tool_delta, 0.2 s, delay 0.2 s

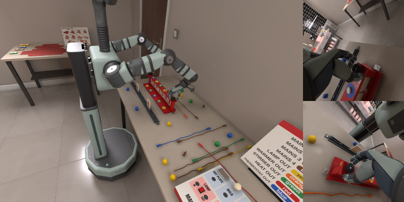R 208 587 838, 1 100 1, -100 1 -1, 43, tips 13 11 104, 20 67 105, 5 67 105, -8 34 56. L 27 590 1241, 1 100 1, 100 -1 1, 42, tips 13 -12 104, 20 -67 105, 5 -66 105, -8 -34 55. Base. Camera 714, 4 60 80, 100 -7 0

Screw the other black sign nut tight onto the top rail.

R499501499500500420501t500500500i500501500m500500499r500500500 L497499500501499420501t500500500i500500500m500500500r500500500 B500500500
